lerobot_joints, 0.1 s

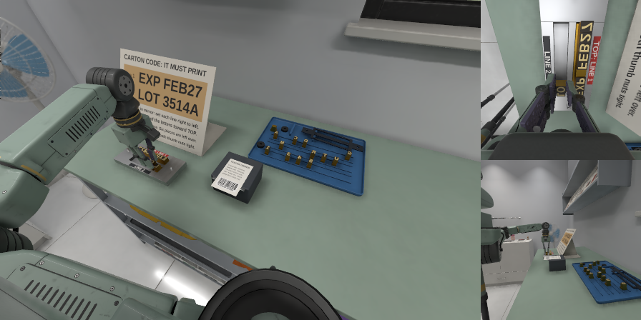R joints -104 101 83 93 79 96 106, 523 446 879, 0 0 -100, 100 -10 0, 17. Torso joints 589. Base. Head 21 46. Camera 231 28 1319, 64 24 -73, 35 -94 0
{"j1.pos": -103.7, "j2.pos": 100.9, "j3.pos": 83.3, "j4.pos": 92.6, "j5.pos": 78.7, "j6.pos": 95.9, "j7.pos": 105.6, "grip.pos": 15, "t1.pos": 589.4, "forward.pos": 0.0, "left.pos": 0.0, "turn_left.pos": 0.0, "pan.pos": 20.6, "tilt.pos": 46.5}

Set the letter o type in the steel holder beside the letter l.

{"j1.pos": -104.0, "j2.pos": 100.6, "j3.pos": 83.6, "j4.pos": 93.0, "j5.pos": 78.9, "j6.pos": 95.6, "j7.pos": 105.5, "grip.pos": 10, "t1.pos": 589.4, "forward.pos": 0.0, "left.pos": 0.1, "turn_left.pos": 0.0, "pan.pos": 20.6, "tilt.pos": 46.5}
